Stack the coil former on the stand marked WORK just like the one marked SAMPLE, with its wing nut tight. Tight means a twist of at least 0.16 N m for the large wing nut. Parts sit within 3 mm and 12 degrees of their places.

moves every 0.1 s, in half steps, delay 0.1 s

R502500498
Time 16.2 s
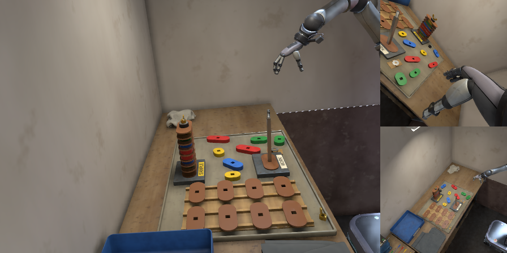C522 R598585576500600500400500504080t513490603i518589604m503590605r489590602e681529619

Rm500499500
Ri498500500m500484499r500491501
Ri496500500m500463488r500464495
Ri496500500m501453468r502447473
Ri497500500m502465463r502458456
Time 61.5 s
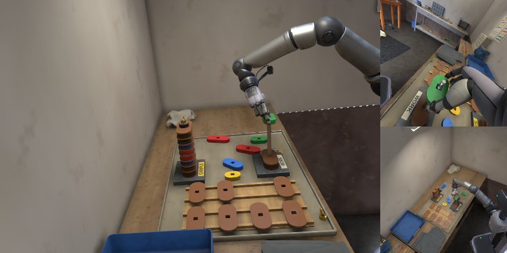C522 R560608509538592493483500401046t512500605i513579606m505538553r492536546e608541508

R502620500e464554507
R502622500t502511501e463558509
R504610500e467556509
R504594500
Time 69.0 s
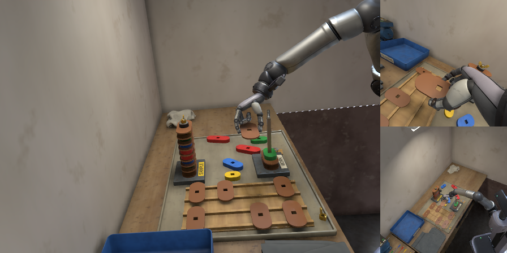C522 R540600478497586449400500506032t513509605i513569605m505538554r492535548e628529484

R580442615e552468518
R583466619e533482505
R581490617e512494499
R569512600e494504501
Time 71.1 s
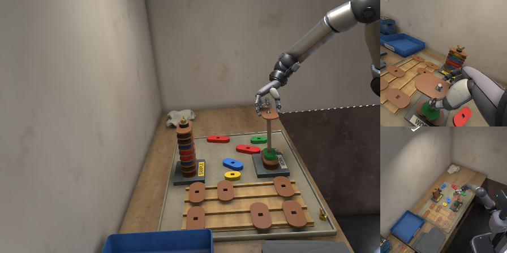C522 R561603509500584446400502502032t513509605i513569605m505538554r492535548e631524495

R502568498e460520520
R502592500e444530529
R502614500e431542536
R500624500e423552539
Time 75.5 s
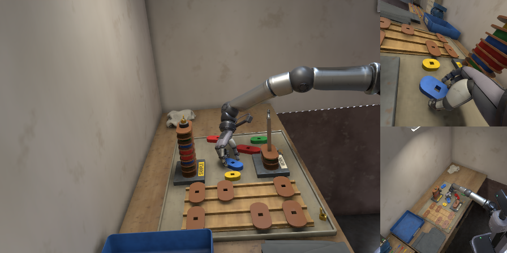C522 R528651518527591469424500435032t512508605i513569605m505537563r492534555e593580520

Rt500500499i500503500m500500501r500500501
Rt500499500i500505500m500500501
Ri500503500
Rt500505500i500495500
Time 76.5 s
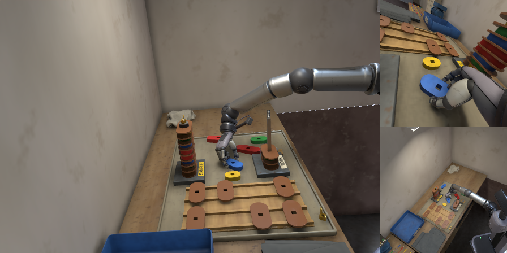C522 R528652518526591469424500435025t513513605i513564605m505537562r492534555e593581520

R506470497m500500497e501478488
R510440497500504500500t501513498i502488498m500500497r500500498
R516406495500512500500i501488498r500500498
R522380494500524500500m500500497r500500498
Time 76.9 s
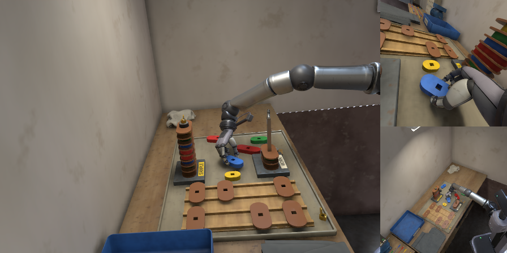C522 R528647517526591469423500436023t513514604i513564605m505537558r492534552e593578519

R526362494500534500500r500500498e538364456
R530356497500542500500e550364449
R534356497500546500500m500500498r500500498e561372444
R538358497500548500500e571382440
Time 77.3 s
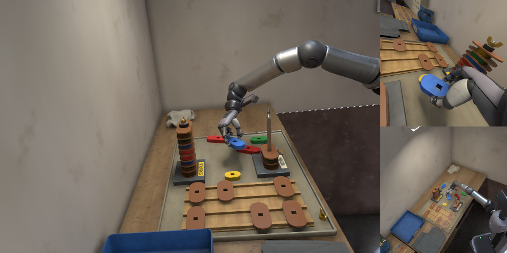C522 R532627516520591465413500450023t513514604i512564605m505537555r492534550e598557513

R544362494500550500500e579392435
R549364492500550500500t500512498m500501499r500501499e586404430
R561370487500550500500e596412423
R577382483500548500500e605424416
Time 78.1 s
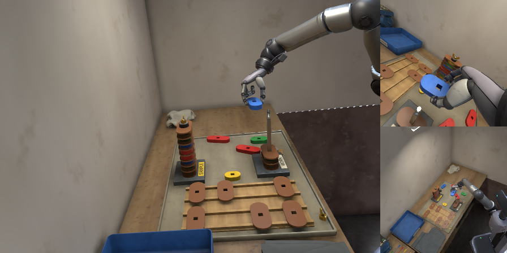C522 R552592512500591460400500499024t512514604i512564605m505538553r492535547e627528489

R557514487e542492472
hold
hold
R506500497
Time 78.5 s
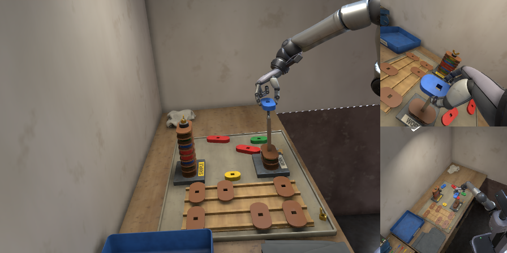C522 R561593510497591460400499505024t512514604i512564605m505538552r492536547e636526483

hold
hold
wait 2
R502506498498502498500
R502516498
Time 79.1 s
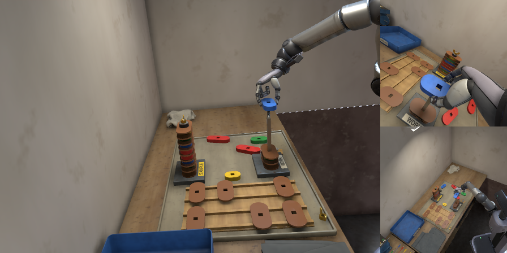C522 R561593510498591460400500505024t512514604i512564605m505538552r492536547e636526482

R502526500
R502534500
R502538500
R502540498
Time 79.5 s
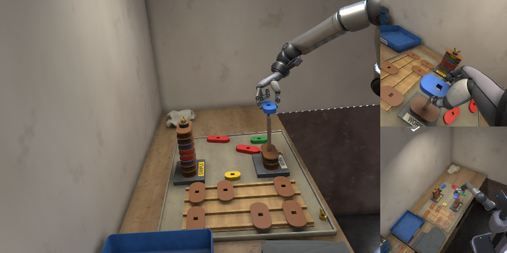C522 R561597510498591459400501506024t512514604i512564605m505538552r492536547e635526483

R502542498
R502546498e474510504
R502566500e463516509
R502588500e449524515
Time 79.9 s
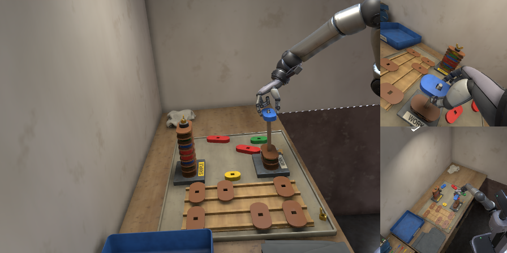C522 R561604509498591459400501506024t512514604i512564605m505538552r492536547e632527485

R502610500e435534520
R500620500e426544523
R502616500
R502604500
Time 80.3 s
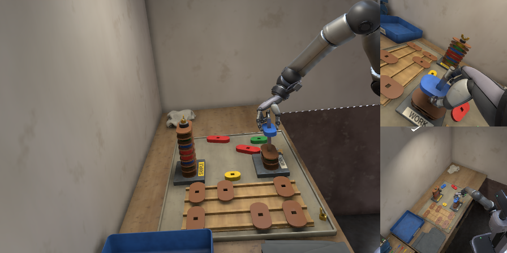C522 R561619509498591459400501506024t512514604i512564605m505538552r492536547e623532487

R502578500
R502554498
R502530498
hold
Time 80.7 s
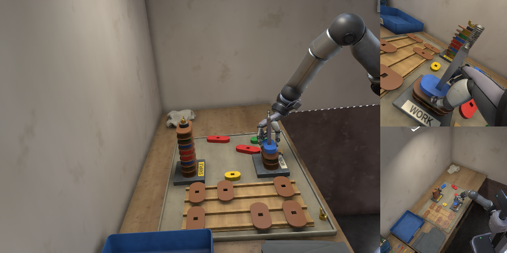C522 R561633510499591459400501506024t512514604i512564605m505538552r492536547e614538490

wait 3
R502498500t501506499i501494499
R502496500t499500500i500500501
Rt500499500i500501500
R502492502t500497500i500502500
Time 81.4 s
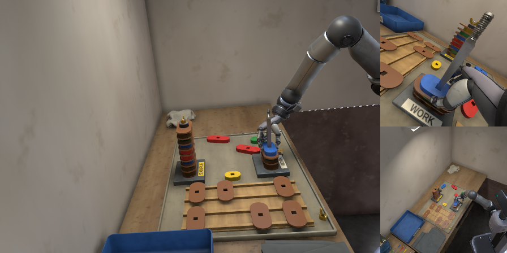C522 R561635510498591459400501506025t512514604i513565605m505538552r492536547e613539490

R502476520t500496500i500503500
R500456542t500492500i500508500m500499502r500499502
R490430565t500491500i500509500m500499506r500499504
R474414575m500498506r500498505e515476531
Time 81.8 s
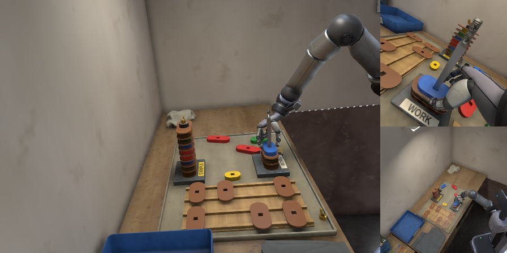C522 R561632512498591459400501506032t512509604i513569606m505537553r492536547e614538491

R441416555m500499506r500499505e504490520
R410434522m500500504r500499504e489510507
R388464480i500501500m500501503r500500503e473528492
R379494444m500501502e464542481
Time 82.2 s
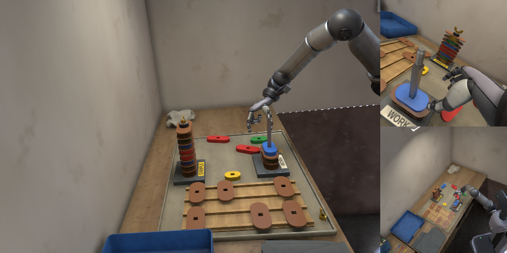C522 R554620521498591458400501506041t512502604i513576605m505536560r492534554e615536495

R383514420e462550473
R387526406500500502500e463556469
R398532395e467560463
R409536384e472562458
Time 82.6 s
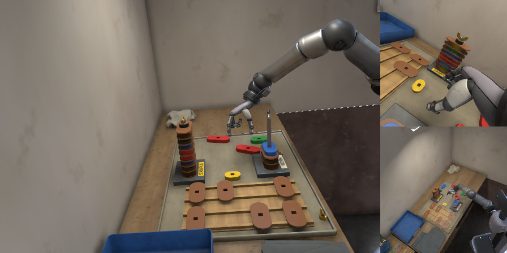C522 R535620512499591459400501505042t512502604i512576605m505537562r492534555e609543492

R427538374e482558451
R444542366e489556447
R460552365
R473562372500500502500
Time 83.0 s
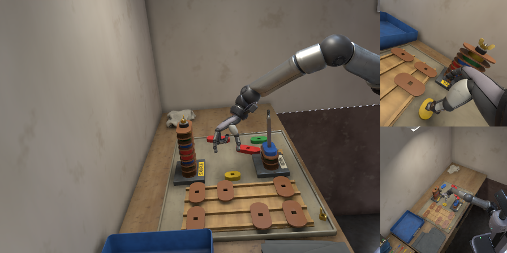C522 R521627493499591459400501505042t512502604i512576605m505537562r492534555e605552485

R483568399
R490566431
R497546462
R501526484
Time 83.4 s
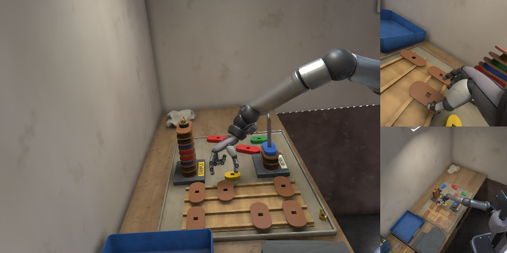C522 R517637476498591460400500505042t512502604i512576605m505537562r492534555e604560478

hold
hold
hold
R502518500t500502500i500498500
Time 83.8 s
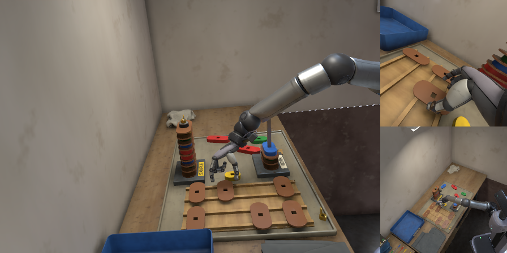C522 R517640474498591459400500505042t512502604i512576605m505537562r492534555e603563478

R502538498500502500500t500504500i500496500
R502554498t500502500i500498500e488538497
R502554500t500504500i500496500
R502540500t501500500i500501500
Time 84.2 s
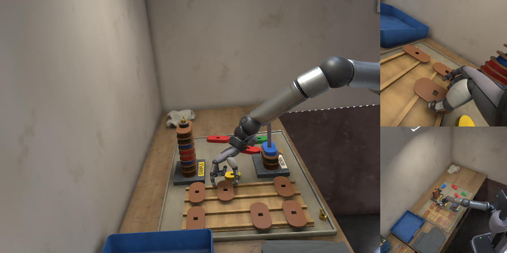C522 R517645474498591459400500506038t512505604i513573605m505537562r492534555e602565478

Rt500499500
hold
Rt500499500
hold
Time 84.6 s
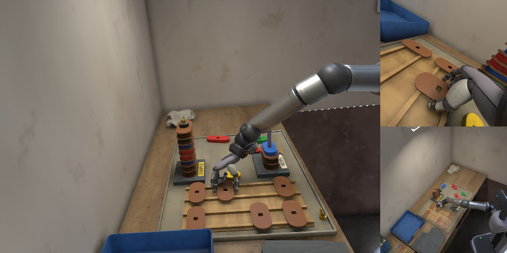C522 R517650474498591459400500506038t512505604i512574605m505537562r492534555e601569478

hold
Rt500505500i500496500
hold
Ri500496500
Rt500504500i500496500
Rt500501500i500498500
Rt501506500i501494500m500500498r500500499
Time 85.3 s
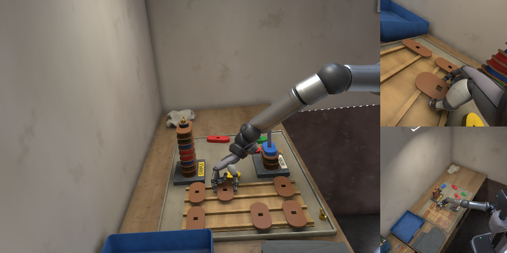C522 R517650474498591459400500506032t512508604i512571605m505537562r492534555e601569478

R504482502i501493500m500500497r500500497
R506456503t500508500
R515424509i500493499m500500497
R526394518r500500498
R537378527m500500497r500500498e544410496
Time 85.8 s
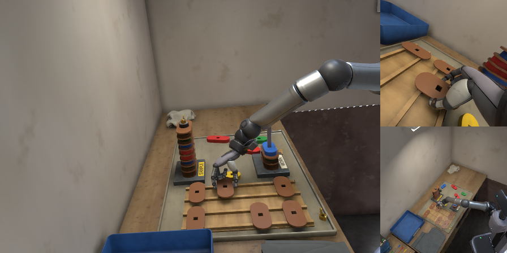C522 R517646474498591459400500506031t512509605i513570606m505537559r492534552e602565477

R547370536r500500498e552406497
R554370541e556410499
R560374547m500500498r500501498e560412503
R565376549500498500500e563418506
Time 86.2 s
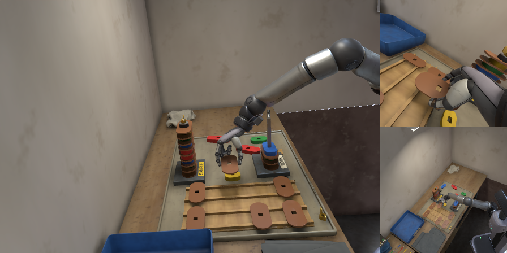C522 R523626479497591459400500506031t512509605i512569605m505537556r492534550e610551477

R567380552e567424508
R571384554e567430510
R576388560
R582396563
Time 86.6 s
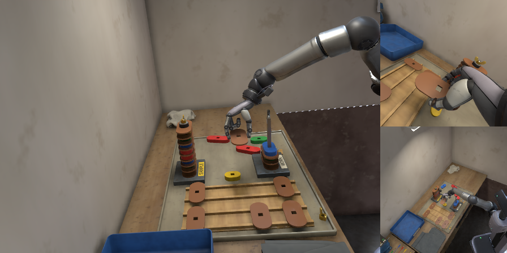C522 R533608487497591459400500506031t512509605i512569605m505537555r492535549e620538478

R588408568
R595434576e566452520
R601466579e558458525
R595496574e542468526
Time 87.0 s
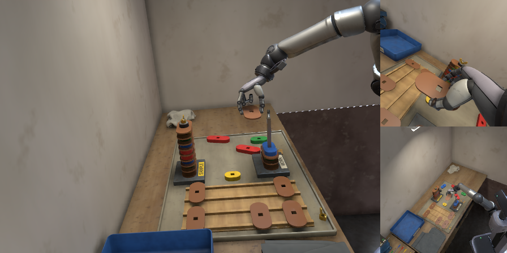C522 R546593497497591459400500506031t512509605i512569605m505537555r492535549e631529481

R580520559e527476528
R556528541e512486521
hold
R515510509
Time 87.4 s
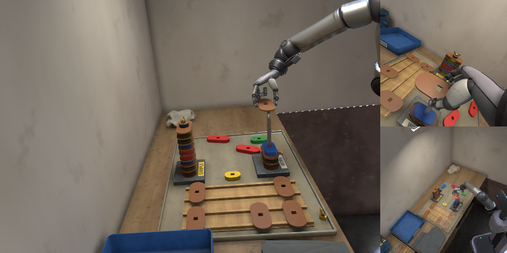C522 R560594508497591459400500505031t512509605i512569605m505537555r492535549e637524485

hold
hold
hold
R502504500496498498500
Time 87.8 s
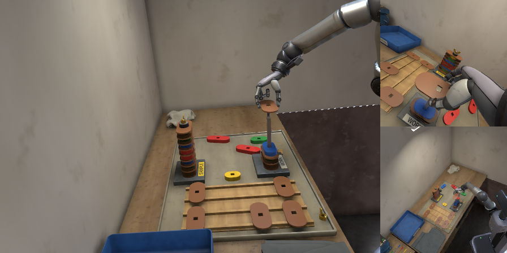C522 R561595509498591459400500505031t512509605i512569605m505537555r492535549e637524486

R500512502492496497500
R500522502492496497500
R500530500494496497500
R502534498
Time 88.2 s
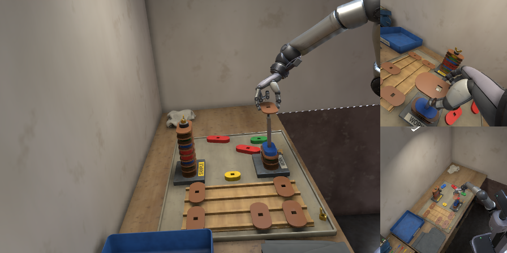C522 R561598510500590456400502504031t512509605i512569605m505537555r492535549e635524488

R502538498
R502540498
R502544500
R502556500e469512513
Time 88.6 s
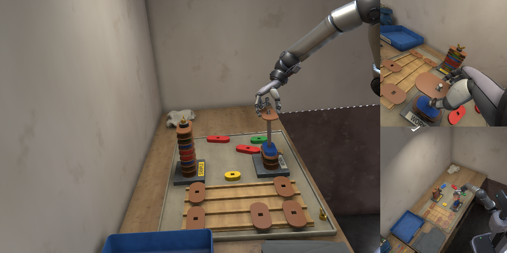C522 R561604509501589455400502503031t512509605i512569605m505537555r492535549e632525491

R502572500e459518516
R502594500e444528523
R502608500e432538528
R502608500e432542528
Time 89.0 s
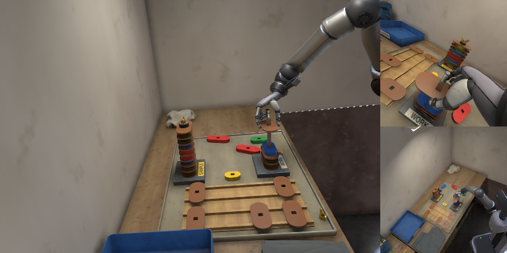C522 R561616509501589455400502503031t512509605i512569605m505537555r492535549e626527493

R502598500e438544524
R502574500
R502550500
R502528500
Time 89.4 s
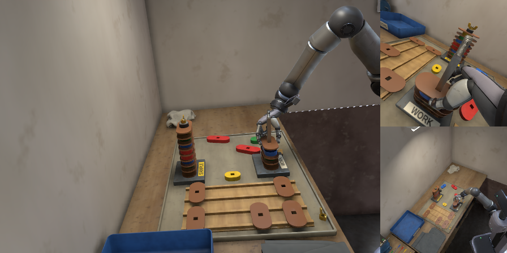C522 R561631509501589455400503503031t512509605i512569605m505537555r492535549e616533497

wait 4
Rt500504500i500497500
R502498498t499500500i500499500
R502496498t500498500i500501500
R502490502t500497500i500503500
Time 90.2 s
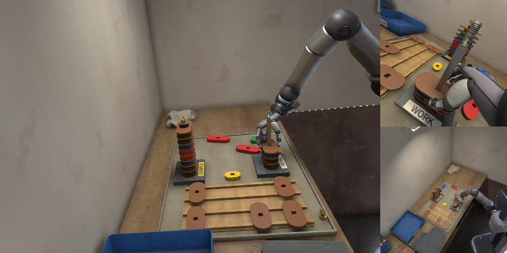C522 R561633509501589455400502503033t513508605i513570605m505537555r492535549e614535498

R501472516t500497500i500504500
R501448530500496502500i500503500
R500416544500482502500m500500504r500499503
R498394548500466502500m500500505r500499505e528472524
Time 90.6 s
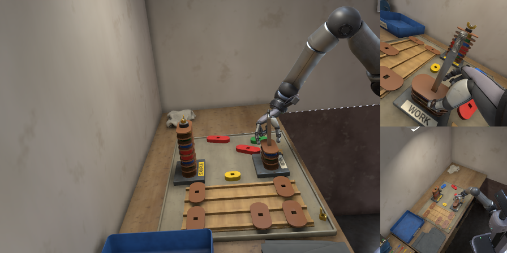C522 R561628512501589455400502502037t513505605i512574605m505537555r492535549e616534498

R496382543500456502500m500500505e524476524
R493382529502450500500m500500504r500500504e520482518
R488384505502448500500m500500503e517486513
R484388483502448500500e512490505
